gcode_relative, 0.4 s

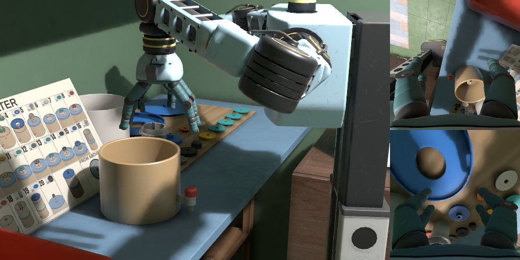R 452 -520 98, -1 1 -100, -92 -39 1, 83, tips 18 -50 131, 19 49 131, -19 50 131, -19 -50 131. L 330 283 297, 0 0 -100, 100 -5 0, 112, tips 18 66 131, 19 -66 131, -19 -66 131, -19 66 131. Base. Camera 182 1366 640, 7 -95 -31, -100 -8 1

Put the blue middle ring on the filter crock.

T1 G91 G1 X11.0 Y-30.9 Z-7.8 A0.1 B-0.3 C-1.9 S83.0
T2 G91 G1 X0.2 Y-0.3 Z0.0
